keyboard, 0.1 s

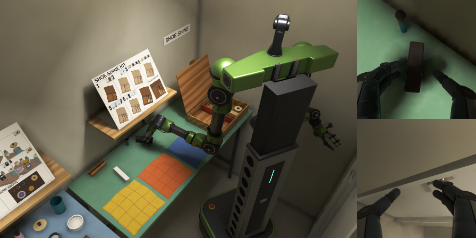R 956 1263 1207, 51 29 -81, -12 -91 -40, 66, tips 0 -42 145, 12 41 147, -12 41 146. L -209 1349 1378, -47 88 5, 9 0 100, 65, tips 0 42 146, 12 -41 147, -12 -40 146. Base. Camera 2240, 0 66 75, 100 0 0

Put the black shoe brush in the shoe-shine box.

L> a1 f3 s1 l2 x9
